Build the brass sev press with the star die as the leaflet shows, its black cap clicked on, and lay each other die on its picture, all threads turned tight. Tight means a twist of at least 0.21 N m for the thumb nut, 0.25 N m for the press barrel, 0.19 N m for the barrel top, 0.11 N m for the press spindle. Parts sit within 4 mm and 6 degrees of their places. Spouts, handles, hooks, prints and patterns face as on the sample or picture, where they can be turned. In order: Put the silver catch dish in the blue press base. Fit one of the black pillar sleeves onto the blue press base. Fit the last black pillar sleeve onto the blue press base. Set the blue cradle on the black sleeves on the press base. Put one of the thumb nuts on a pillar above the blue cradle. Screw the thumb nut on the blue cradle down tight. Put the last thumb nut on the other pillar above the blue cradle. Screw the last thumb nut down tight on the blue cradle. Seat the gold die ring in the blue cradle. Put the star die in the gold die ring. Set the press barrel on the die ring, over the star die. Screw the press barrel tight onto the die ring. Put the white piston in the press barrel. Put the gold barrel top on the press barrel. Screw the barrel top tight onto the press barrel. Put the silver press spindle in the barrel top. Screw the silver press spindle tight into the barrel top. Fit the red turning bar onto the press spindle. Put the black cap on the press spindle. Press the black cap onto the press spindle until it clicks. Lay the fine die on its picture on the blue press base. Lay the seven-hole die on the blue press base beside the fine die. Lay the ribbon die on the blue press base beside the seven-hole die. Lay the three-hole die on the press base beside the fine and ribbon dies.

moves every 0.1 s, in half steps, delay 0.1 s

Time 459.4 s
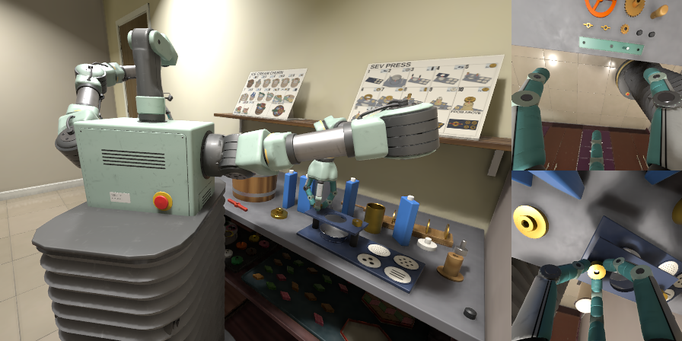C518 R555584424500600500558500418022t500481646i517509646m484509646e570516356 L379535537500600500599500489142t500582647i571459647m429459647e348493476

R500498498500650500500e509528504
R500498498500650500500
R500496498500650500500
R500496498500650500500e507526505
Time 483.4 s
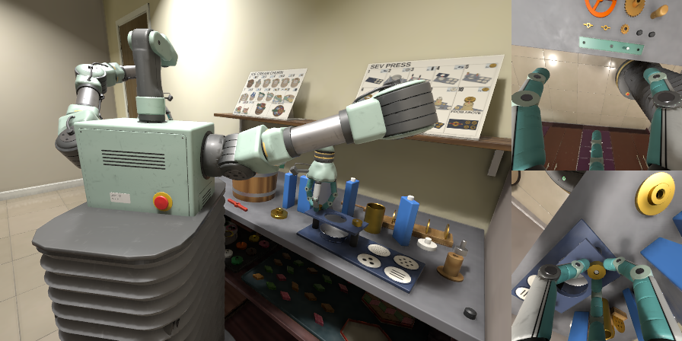C518 R555585424500600500546500589025t500480647i518510647m482510647e568507357 L379535537500600500599500489142t500582647i571459647m429459647e348493476

Rt500507497i491495495m510494495
Rt500508496i490494494m512494494
R499498496500514500500m511494494
R499498496500540500500
R500496498500574500500i490495495m510494495
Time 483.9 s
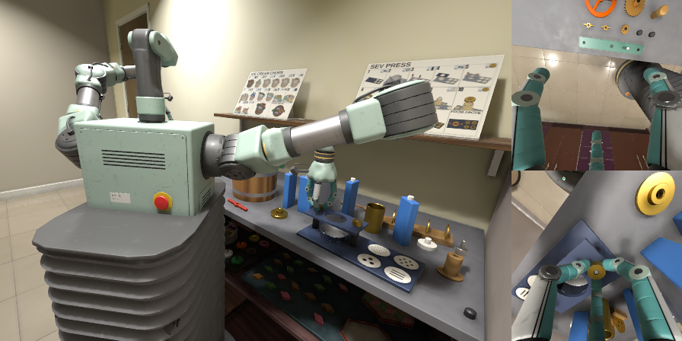C518 R555585424500600500547500588022t500480646i517509647m484510647e568507357 L379535537500600500599500489142t500582647i571459647m429459647e348493476

R498496498500604500500m509493495
R498496498500624500500e510522500
R498496498500634500500
R498496498500636500500
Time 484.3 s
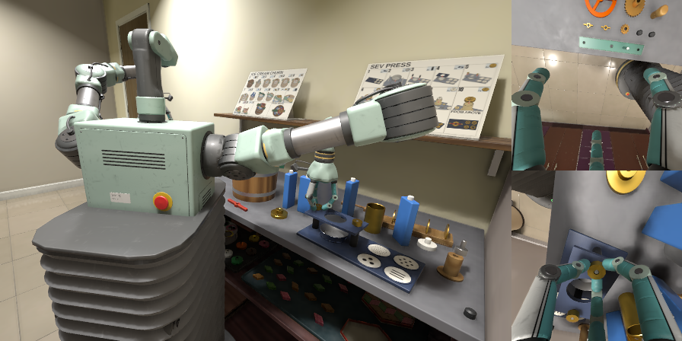C518 R555585424500600500580500560022t500480646i517509647m484510647e568509357 L379535537500600500599500489142t500582647i571459647m429459647e348493476

R498496498500636498500e510522500
R498496498500636498500t500508497i489495495m510493495
R498496498500636498500
R498496498500636500500e508524500
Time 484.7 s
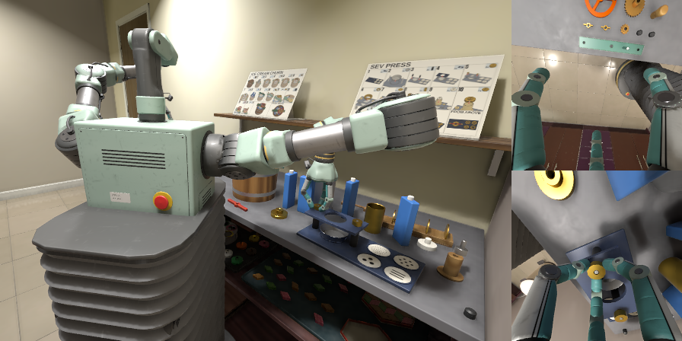C518 R555585424500600500596500473022t500480646i517509647m484510647e570513356 L379535537500600500599500489142t500582647i571459647m429459647e348493476

R498496498500636500500
R498496498500636500500
R498496498500636500500e509524502
R498496498500638498500i488494494
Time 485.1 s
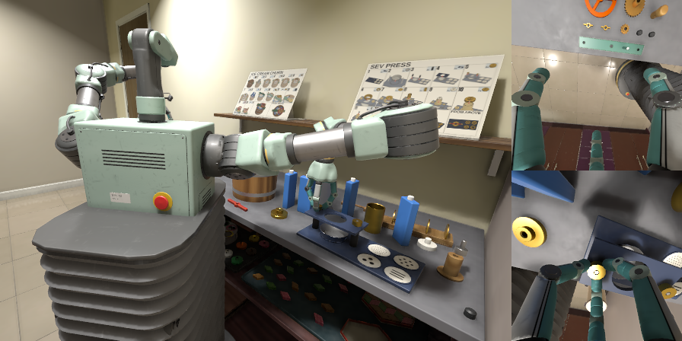C518 R555585424499600500547500412022t500481646i517509647m483510647e570516356 L379535537500600500599500489142t500582647i571459647m429459647e348493476

R498496498500638498500
R498498498500636498500t500509496i487494493m512491493e509522502
R498496498500636500500t500510495i485493492m513491492
R500496498500636500500e507526505
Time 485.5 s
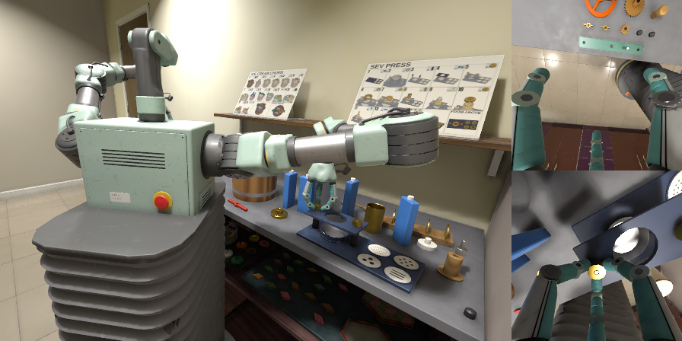C518 R555585424500600500468500405022t500481646i516509647m483510647e571520356 L379535537500600500599500489142t500582647i571459647m429459647e348493476

R500496498500636500500m513491493
R498496498500636500500t500510496i486493493
R498496498500636500500e507526505
R498496498500636500500
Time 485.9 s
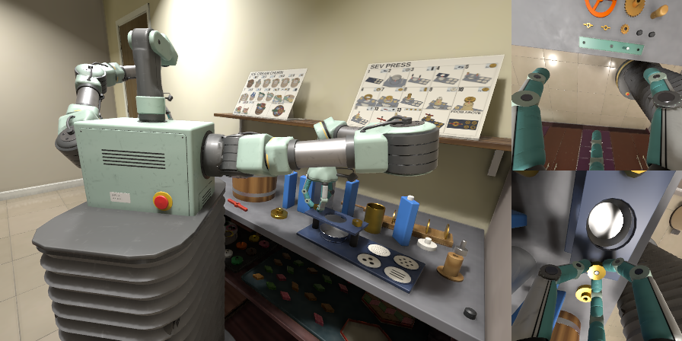C518 R555586424500600500409500458022t500481646i516509647m483509647e572524355 L379535537500600500599500489142t500582647i571459647m429459647e348493476

R500496498500636500500
R500496498500636498500t500508497i488494494m512492494e508524507
R500496498500636498500t500506497i490495495m510493495
R498496498500638500500t500507497i489494494m511492494
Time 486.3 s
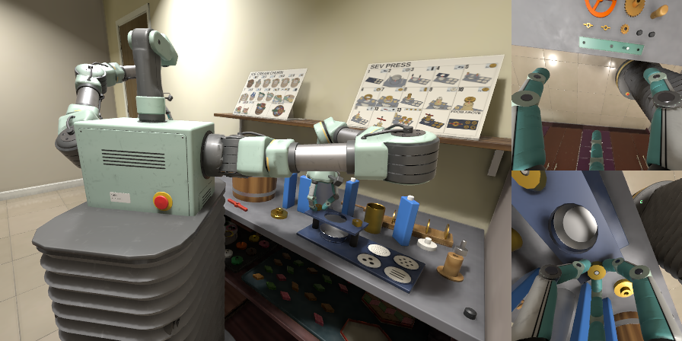C518 R555586424500600500407500537022t500481646i516509647m483510647e573528355 L379535537500600500599500489142t500582647i571459647m429459647e348493476

R500496498500638500500t500507497i489495495m509493495
R500496498500628500500m508492495e507524511
R498496498500610500500i487497494m508491495
R498496498500578500500t500508496i485497493m508487494
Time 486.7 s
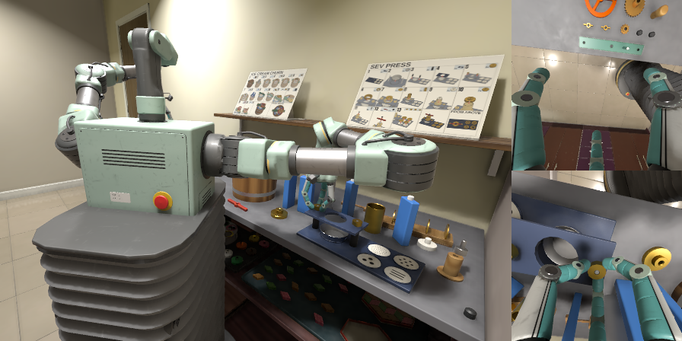C518 R555586424500600500462500593023t500481646i518507647m485512646e574532356 L379535537500600500599500489142t500582647i571459647m429459647e348493476

R500496498500544500500t500509496i482499493m509485493
Rt500510496i482500493m509485493
R498498498500490500500m509484493
Ri481500492
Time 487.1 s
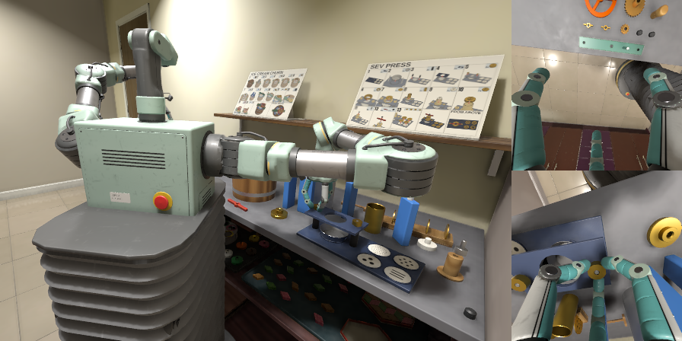C518 R555586424500600500496500600022t500481646i518505646m486512646e574534357 L379535537500600500599500489142t500582647i571459647m429459647e348493476

Ri481501493m509484493
hold
hold
Rt500513494i480497491m512483491
